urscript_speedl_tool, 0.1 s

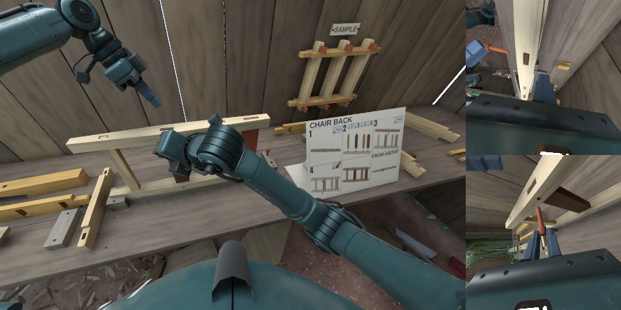R -160 290 309, -68 53 50, 68 71 18, 15. L -215 220 453, 43 90 10, -24 0 97, 0. Base. Head 0 43. Camera 576, 0 68 73, 100 0 0

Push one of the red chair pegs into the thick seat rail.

speedl(in_tool([0.033, 0.015, 0.020, -0.03, 0.00, 0.06]), a=5) # right
rq_move(255) # right
speedl(in_tool([0.014, -0.005, 0.027, 0.00, 0.00, 0.00]), a=5) # left
rq_move(255) # left
set_base([0.000, 0.000, 0.00])
set_head([0.00, 0.00])
